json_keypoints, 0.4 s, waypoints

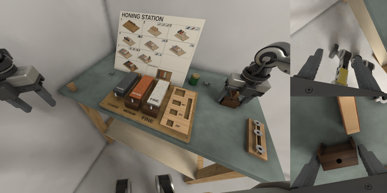R 378 -401 24, 0 -1 -100, -47 -88 1, 71. L 350 309 112, 0 0 -100, 26 -97 0, 58. Base. Head -5 48. Camera 118 -7 382, 66 -6 -75, -9 -100 0
{"right": {"points": [378.5, -399.8, 144.0, 399.5, -360.4, 23.7, 356.9, -440.6, 24.3]}, "left": {"points": [349.7, 309.1, 232.0, 360.2, 271.4, 112.1, 340.2, 346.4, 111.9]}, "base": [0.0, 0.0, 0.000], "head": [-0.087, 0.843]}

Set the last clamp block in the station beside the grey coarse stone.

{"right": {"points": [378.4, -399.7, 144.0, 394.3, -370.0, 23.8, 362.0, -430.9, 24.2]}}
